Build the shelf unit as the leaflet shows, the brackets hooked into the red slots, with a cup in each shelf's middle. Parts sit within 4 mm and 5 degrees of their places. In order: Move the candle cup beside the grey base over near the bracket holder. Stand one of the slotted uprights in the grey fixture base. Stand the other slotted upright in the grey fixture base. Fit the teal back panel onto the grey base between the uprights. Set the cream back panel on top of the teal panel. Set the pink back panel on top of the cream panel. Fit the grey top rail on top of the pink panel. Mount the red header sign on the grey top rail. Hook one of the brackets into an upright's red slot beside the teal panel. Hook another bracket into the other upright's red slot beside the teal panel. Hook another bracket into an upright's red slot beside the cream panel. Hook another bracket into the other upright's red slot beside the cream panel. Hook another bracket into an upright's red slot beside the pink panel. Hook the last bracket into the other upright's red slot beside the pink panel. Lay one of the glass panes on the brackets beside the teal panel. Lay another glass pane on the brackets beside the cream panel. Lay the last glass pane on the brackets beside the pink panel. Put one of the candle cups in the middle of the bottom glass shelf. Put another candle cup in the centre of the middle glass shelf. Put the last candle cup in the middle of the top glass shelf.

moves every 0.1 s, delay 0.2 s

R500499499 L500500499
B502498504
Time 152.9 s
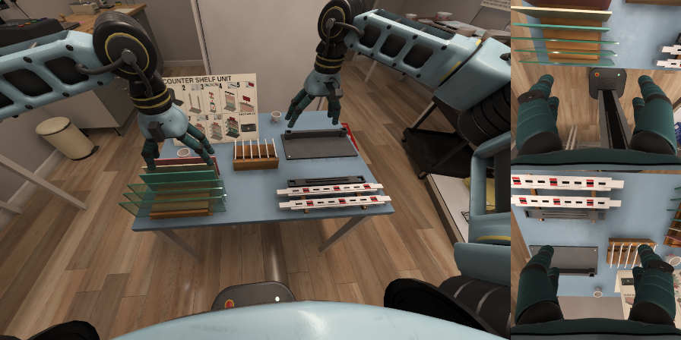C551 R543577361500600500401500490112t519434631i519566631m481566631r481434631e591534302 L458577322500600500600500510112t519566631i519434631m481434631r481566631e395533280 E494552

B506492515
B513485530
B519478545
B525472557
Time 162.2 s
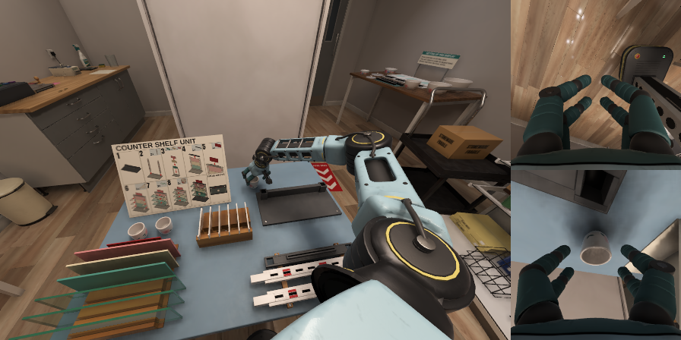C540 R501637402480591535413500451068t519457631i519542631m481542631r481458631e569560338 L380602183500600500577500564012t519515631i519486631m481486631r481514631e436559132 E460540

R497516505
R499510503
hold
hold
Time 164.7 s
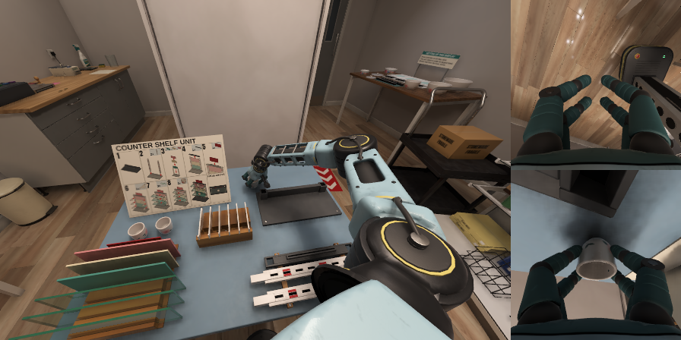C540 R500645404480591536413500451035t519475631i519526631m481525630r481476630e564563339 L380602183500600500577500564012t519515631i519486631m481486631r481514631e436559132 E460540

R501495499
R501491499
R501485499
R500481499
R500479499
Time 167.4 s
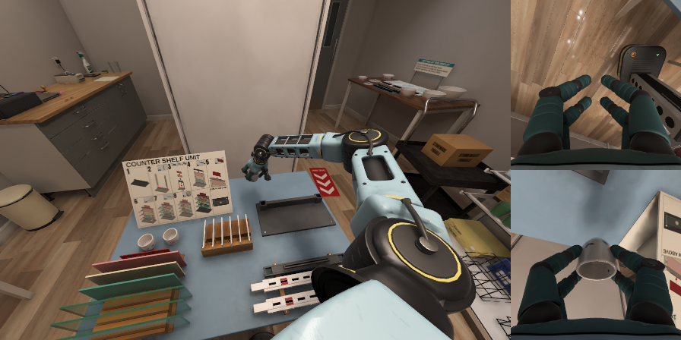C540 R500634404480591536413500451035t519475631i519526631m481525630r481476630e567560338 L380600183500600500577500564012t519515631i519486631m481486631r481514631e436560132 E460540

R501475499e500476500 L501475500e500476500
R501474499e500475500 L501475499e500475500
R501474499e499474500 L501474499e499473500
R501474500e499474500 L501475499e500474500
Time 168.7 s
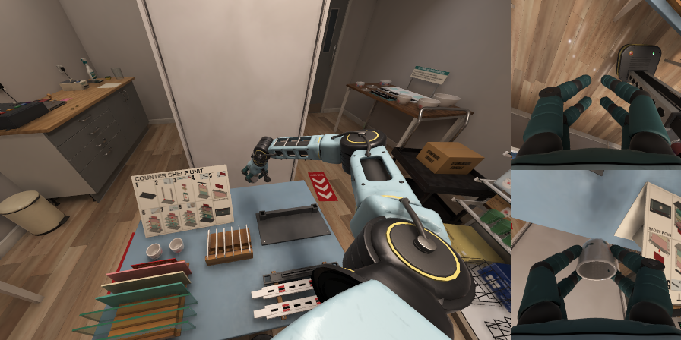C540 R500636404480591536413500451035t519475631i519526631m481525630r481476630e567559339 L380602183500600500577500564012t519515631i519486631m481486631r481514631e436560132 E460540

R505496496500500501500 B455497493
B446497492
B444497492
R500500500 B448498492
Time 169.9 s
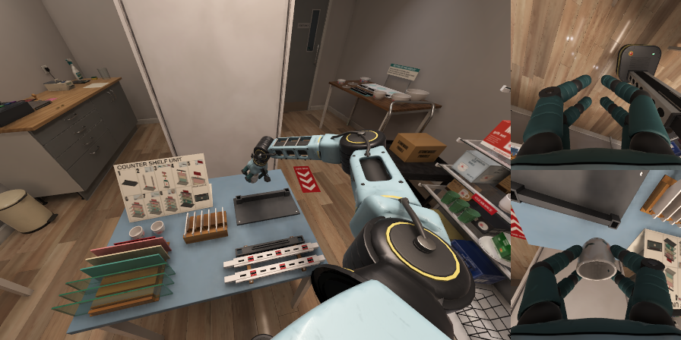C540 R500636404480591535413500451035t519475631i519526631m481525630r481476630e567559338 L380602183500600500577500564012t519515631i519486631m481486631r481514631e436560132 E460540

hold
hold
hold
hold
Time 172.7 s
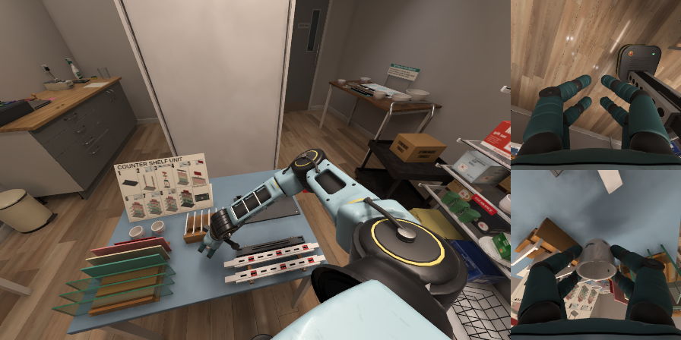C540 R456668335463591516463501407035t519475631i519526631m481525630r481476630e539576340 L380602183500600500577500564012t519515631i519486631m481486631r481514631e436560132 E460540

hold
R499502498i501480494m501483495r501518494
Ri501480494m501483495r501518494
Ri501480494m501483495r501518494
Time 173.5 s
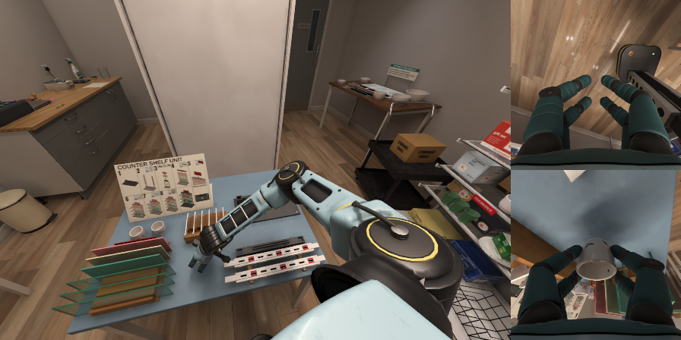C540 R449676328462591514468501405035t519475631i519526631m481525630r481476630e531582337 L380602183500600500577500564012t519515631i519486631m481486631r481514631e436560132 E460540

R496523510499500497500i501480494m501483495r501518494e483507493
R497523509499500497500i501480494m501483495r501518494
R498519506i501480494m501483495r501518494
R500512503i501480494m501483495r501518494
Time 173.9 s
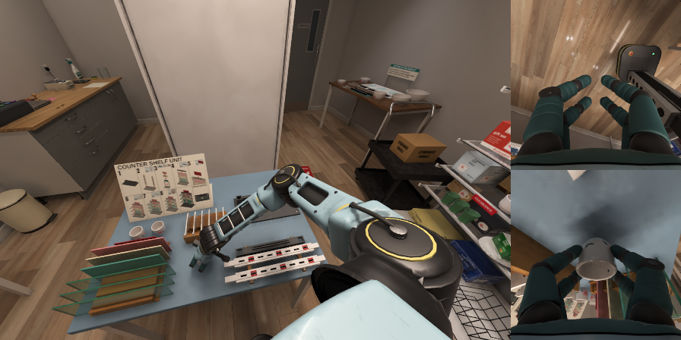C540 R448681330464593512468501405035t519475631i519526631m481525630r481476630e528584335 L380602183500600500577500564012t519515631i519486631m481486631r481514631e436560132 E460540

Ri501480494m501483495r501518494
Ri501480494m501483495r501518494
Ri501480494m501483495r501517494
Ri501480494m501483495r501517494
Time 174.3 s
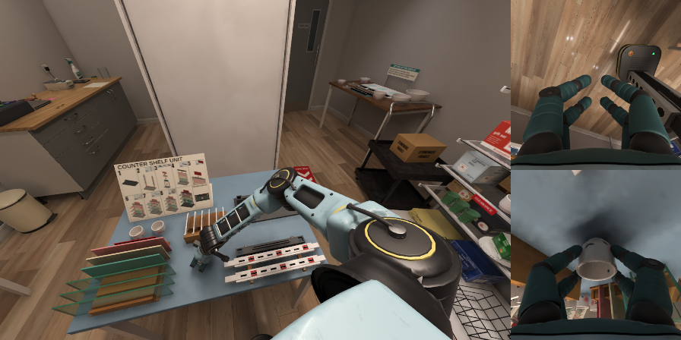C540 R447685332465593512468501405035t519475630i519526631m481525630r481477630e525585334 L380602183500600500577500564012t519515631i519486631m481486631r481514631e436560133 E460540

Ri501480494m501483495r501517494
Rt499509498i501484496m501487497r501513496
Rt500503499i500495499m500496499r500504499
Rt500499500i500501500m500501500r500499500
Rt500497500i500503500m500503500r500497500
Rt500495500i500505500m500505500r500495500
Rt500485500i500515500m500515500r500483500
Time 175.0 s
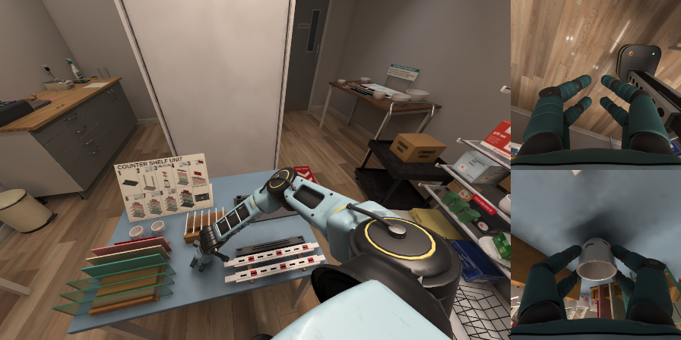C540 R447685332466593512468501405038t519473631i519528631m481527631r481475630e525585334 L380602183500600500577500564012t519515631i519486631m481486631r481514631e436560133 E460540

Rm500516500
Rt500491500i500509500m500511500r500488500
Rm500504500r500495500
hold
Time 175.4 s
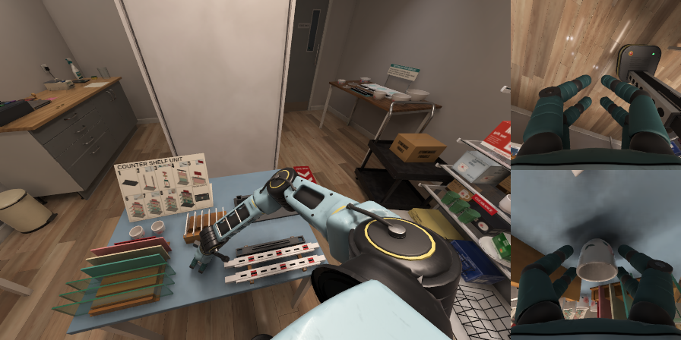C540 R447685331466593512468501405064t519460631i519540631m481539631r481462630e525585334 L380602183500600500577500564012t519515631i519486631m481486631r481514631e436560132 E460540

R502499499
R504493499
R507485498
R510474497
R515467496500499499500t500507500i500494500m500494500r500507500
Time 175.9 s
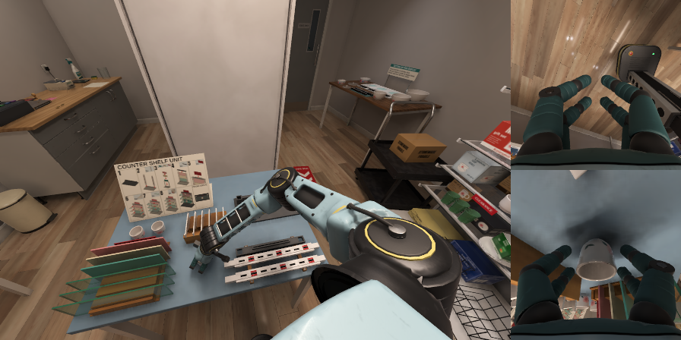C540 R448684331466593512468501405066t519459631i519541631m481541631r481459630e525585334 L380602183500600500577500564012t519515631i519486631m481486631r481514631e436560132 E460540

R525463494499495497500t500513500i500488500m500488500r500513500e523472515
R537464492498490494500i500488500m500488500
R550471490497486491500t500502500i500496500m500496500r500504500
R558478487496483489500t500506500i500490499m500490499r500510499
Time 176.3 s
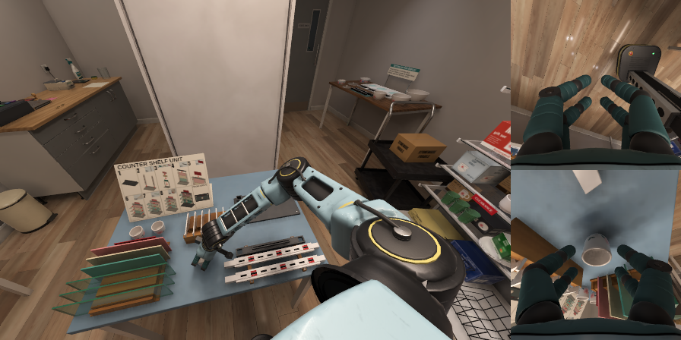C540 R453674330467594511471501404051t519467631i519535631m481535631r481466631e531580338 L380602183500600500577500564012t519515631i519486631m481486631r481514631e436560132 E460540

R564488485497483488500t500502500i500497500m500497500r500502500e537477507
R566497483497483488500t500507499i500490498m500490498r500510499e536485503
R567504483498484488500t500502500i500497500m500497500r500502500e536494499
R566509484498484488500t500499501i500501501m500501501r500499501e538501496
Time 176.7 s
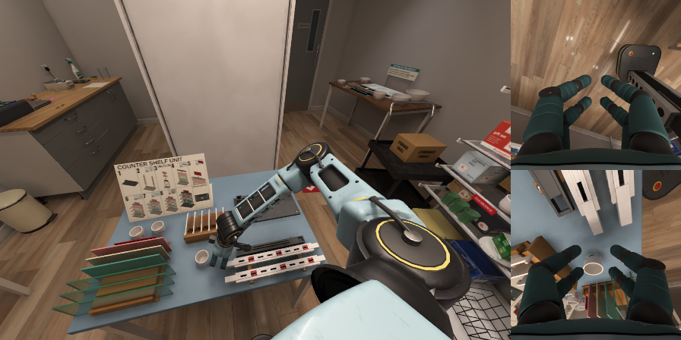C540 R472667325476597503488500401038t519473631i519527631m481527631r481473630e543570341 L380602183500600500577500564012t519515631i519486631m481486631r481514631e436560132 E460540

R567513486500484487500r500496501e539507493
R565515488501484487500e539509491
R558513491502485489500t500499500e533509490
R547510493502488491500i500501500m500501500e524505492
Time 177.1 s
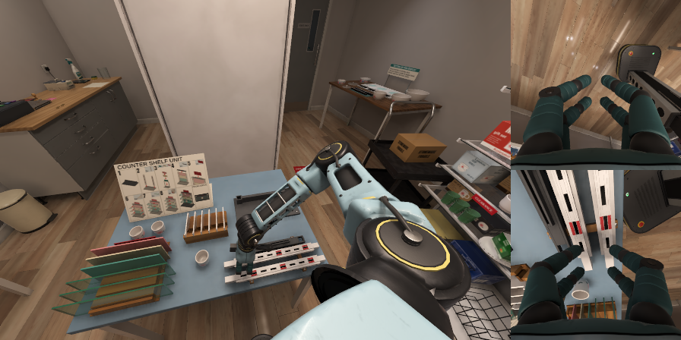C540 R493670320489599499506500400037t519473631i519526631m481526631r481474631e556569341 L380602183500600500577500564012t519515631i519486631m481486631r481514631e436560132 E460540

R530506496501492494500e515504494
Re506500498
hold
hold
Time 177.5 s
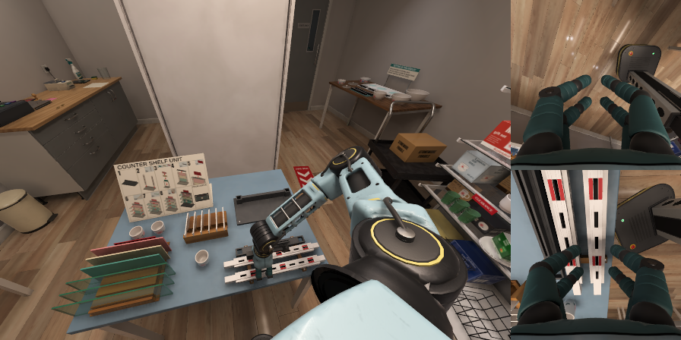C540 R507673318499600500519500402039t519472631i519527631m481527631r481473631e565571338 L380602183500600500577500564012t519515631i519486631m481486631r481514631e436560132 E460540

hold
hold
R501505500
R501511500
R501518500500500499500
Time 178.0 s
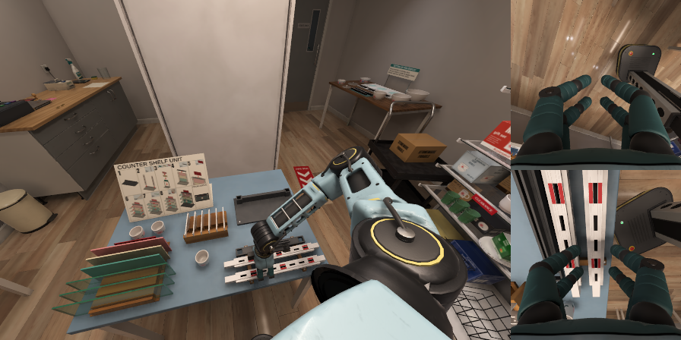C540 R508673318499600500520500402039t519472631i519528631m481528631r481473631e566571338 L380602183500600500577500564012t519515631i519486631m481486631r481514631e436560132 E460540

R501523500
R501525500
R500524500501501500500
R501521500
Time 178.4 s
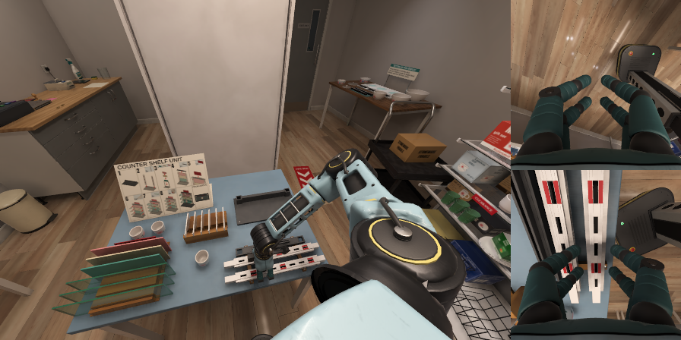C540 R508678318500600500520500402039t519472631i519528631m481528631r481473631e563574338 L380602183500600500577500564012t519515631i519486631m481486631r481514631e436560132 E460540

R501516500
R501510500
hold
hold
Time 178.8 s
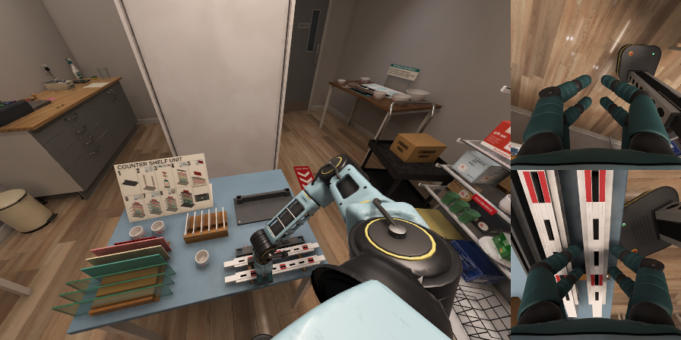C540 R508686318501600500519500402039t519472631i519528631m481528631r481473631e560578338 L380602183500600500577500564012t519515631i519486631m481486631r481514631e436560132 E460540

Rt500505500i500494500m500494500r500505500
hold
Rt500505500r500505500
Rt500506500i500499500m500500499r500505500
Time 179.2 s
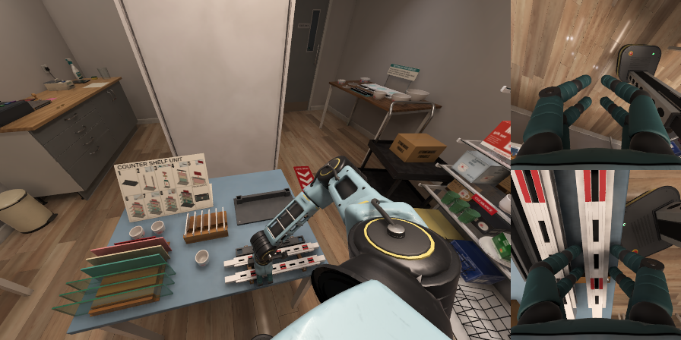C540 R508687318500600501519500402038t519473631i519527631m481527631r481473631e559579337 L380602183500600500577500564012t519515631i519486631m481486631r481514631e436560132 E460540

Rt500505499i500492498m500492498r500507499
Rt500513495i500478492m500478492r500520493
Rt500520491i500466484m500466485r500530486
Rt500523490i500464482m500464482r500533483
R501499500
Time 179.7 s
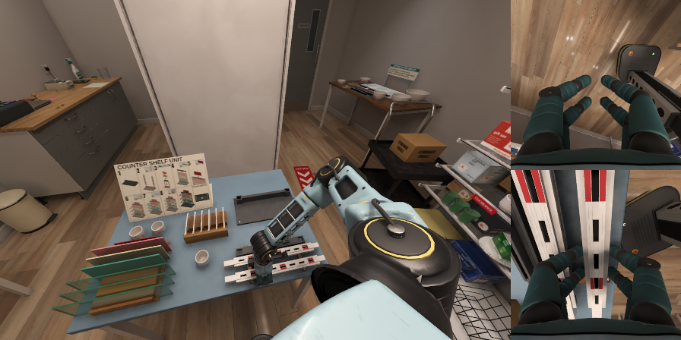C540 R508687318500600501519500402027t519479631i519522631m481522631r481479631e559579337 L380602183500600500577500564012t519515631i519486631m481486631r481514631e436560132 E460540

R501494499
R501486500
R501472501
R502461506
R507456521501498500500e525474498
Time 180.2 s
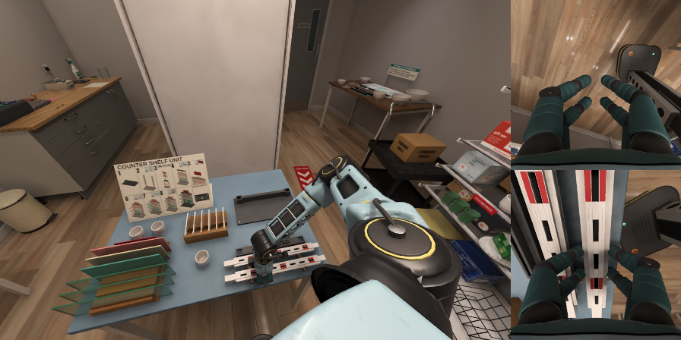C540 R508685318500600500519500402026t519479630i519522631m481522631r481479631e561578337 L380602183500600500577500564012t519515631i519486631m481486631r481514631e436560132 E460540

R512459539503497500500e529470496
R516463552505496500500e532473492
R517465558507495501500
R518466559509494501500
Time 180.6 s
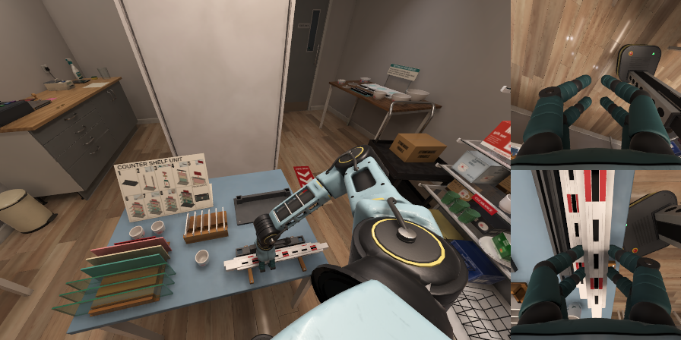C540 R511671327499600502521502402026t519479630i519522631m481522631r481479631e569570337 L380602183500600500577500564012t519515631i519486631m481486631r481514631e436560132 E460540

R519466559510493501500
R519466559511492500500
R519466559512491500500
R519466559512490500500
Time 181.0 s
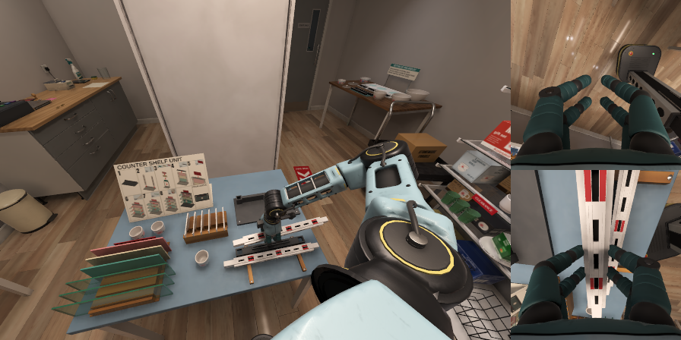C540 R516660346497599511528512405026t519479630i519522631m481522631r481479631e580563332 L380602183500600500577500564012t519515631i519486631m481486631r481514631e436560132 E460540

R520467559513490501500
R521467559513490501500
R521467559513489500500
R521467559513489500500
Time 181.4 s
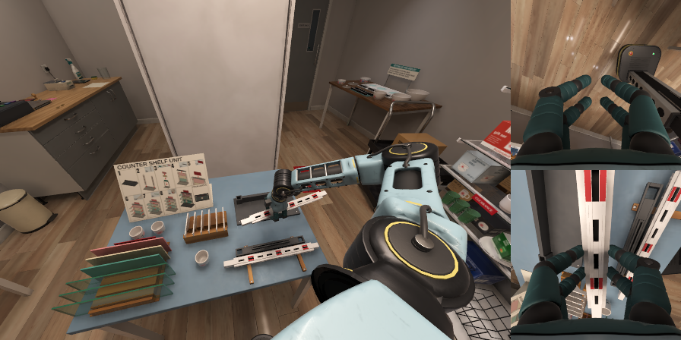C540 R522649366494597523538524411026t519479630i519522631m481522631r481479631e587561327 L380602183500600500577500564012t519515631i519486631m481486631r481514631e436560132 E460540

R521467559514488500500
R521467559514487499500
R522468559514487499500
R521468560515486499500
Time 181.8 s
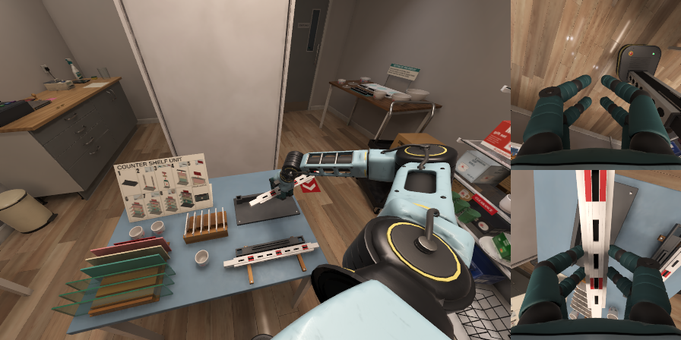C540 R529639386489593536549536421026t519479630i519522631m481522631r481479631e591560323 L380602183500600500577500564012t519515631i519486631m481486631r481514631e436560132 E460540

R522469560516485498500
R522470559516484497500
R522471558517483497500
R521473555517483496500
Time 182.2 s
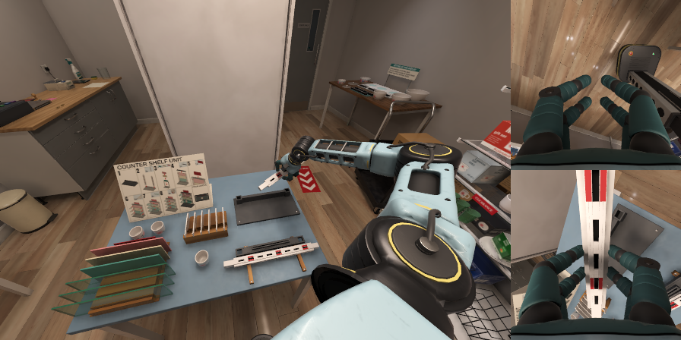C540 R536629407483586547561547436026t519479630i519522631m481522631r481479631e591559323 L380602183500600500577500564012t519515631i519486631m481486631r481514631e436560132 E460540

R520475552518482495500
R519478548518483493500
R518481543518483493500
R517486537518484492500e486499511 Le500500499
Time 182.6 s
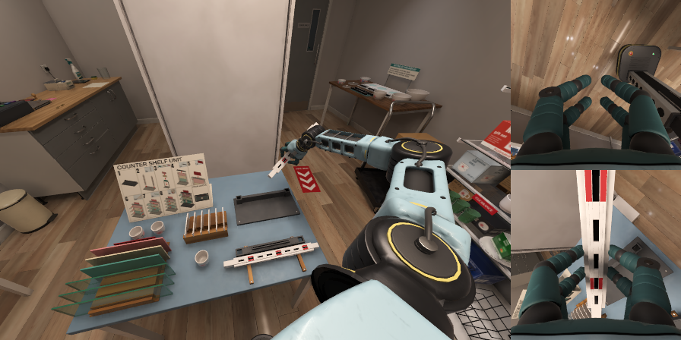C540 R543621425476578558574553459026t519479630i519522631m481522631r481479631e589559325 L380602183500600500577500564012t519515631i519486631m481486631r481514631e436560132 E460540

R515490531518484491500
R513495524518485489500
R511499518518486488500
R509504511518488487500
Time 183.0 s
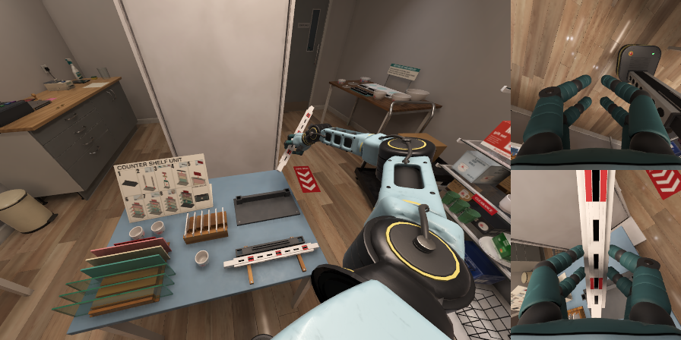C540 R548617438470569566584552484026t519479630i519522631m481522631r481479631e584559329 L380602183500600500577500564012t519515631i519486631m481486631r481514631e436560132 E460540

R507508505519489487500
R505512498520491487500
R503515493520492488500
R500515489518494489500
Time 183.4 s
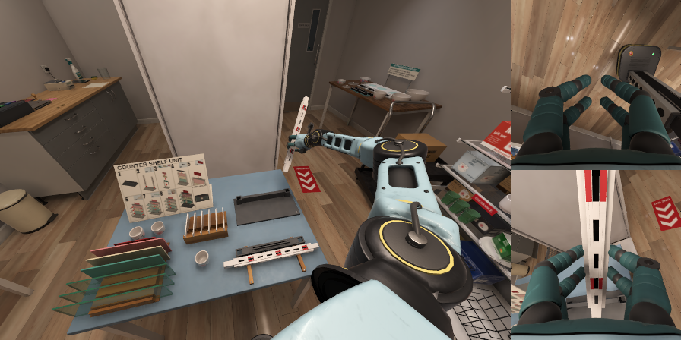C540 R551619442469559575591540506026t519479630i519522631m481522631r481479631e583561330 L380602183500600500577500564012t519515631i519486631m481486631r481514631e436560132 E460540

R499514487515496491500
R499513487513498493500 Le500500499
R499514485513499493500
R500520481516500492500e502505500
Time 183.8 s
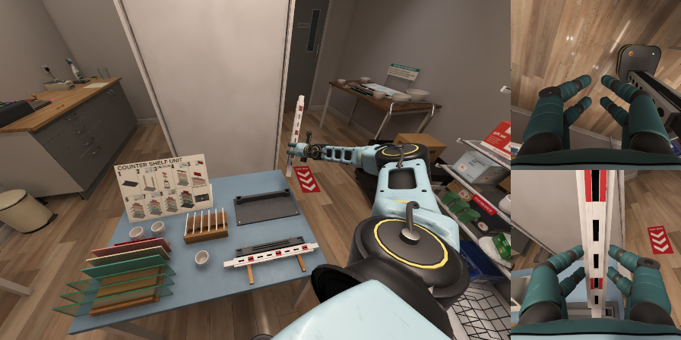C540 R551625440470547583594527519026t519479630i519522631m481522631r481479631e585563328 L380603183500600500577500564012t519515631i519486631m481486631r481514631e436561132 E460540

R499522477519501492500e497505503
R497525473522502492500e491510506
R496526471524503493500e486518508
R495527470524503495500e481525509
